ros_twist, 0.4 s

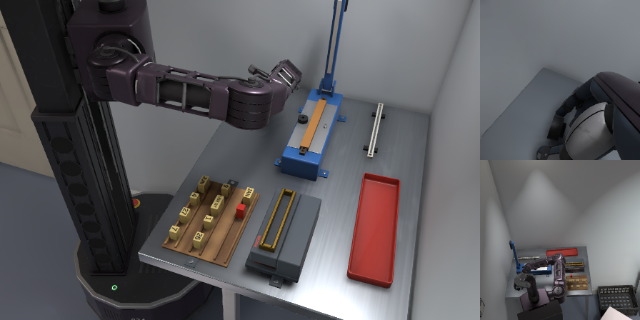R 398 80 16, -45 14 -88, 31 95 0, 22, tips 13 15 104, 13 64 105, 6 36 62, -8 34 56, -18 33 50. Base. Camera 350 -996 778, 0 73 -68, 100 1 0

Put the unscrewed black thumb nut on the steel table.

twist: {linear: {x: -0.006, y: 0.001, z: 0.003}, angular: {x: -0.24, y: -0.72, z: -0.01}}
gripper: {position: 0.023}
thumb: {thumb_x: 0.000, thumb_y: 0.000, thumb_z: 0.000}
index: {index_x: 0.000, index_y: 0.000, index_z: 0.000}
middle: {middle_x: 0.000, middle_y: 0.000, middle_z: 0.000}
ring: {ring_x: 0.000, ring_y: 0.000, ring_z: 0.000}
little: {little_x: 0.000, little_y: 0.000, little_z: 0.000}
cmd_vel: {linear: {x: 0.000, y: 0.000}, angular: {z: 0.000}}
